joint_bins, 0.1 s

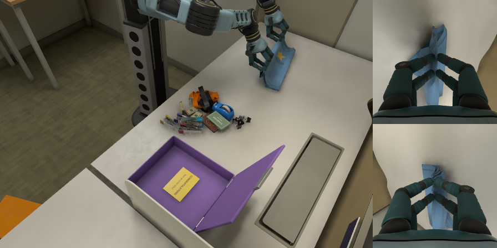R joints 93 19 -113 101 -126 67 96, 525 -32 835, 52 -2 -86, -86 3 -52, 0, tips 18 -10 128, 19 6 127, -19 7 127, -19 -8 128. L joints 100 55 -123 115 -130 52 76, 527 221 835, 52 -2 -86, 85 -2 52, 0, tips 19 10 129, 19 -6 127, -19 -7 128, -19 9 129. Torso joints 652. Base. Camera 660 -1019 1563, -30 57 -77, 89 46 0

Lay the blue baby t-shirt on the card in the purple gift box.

127 128 127 131 125 129 132 0 128 128 128 128 128 128 128 128 128 128 128 128 126 129 128 130 124 128 131 0 128 128 128 128 128 128 128 128 128 128 128 128 128 128 128 128
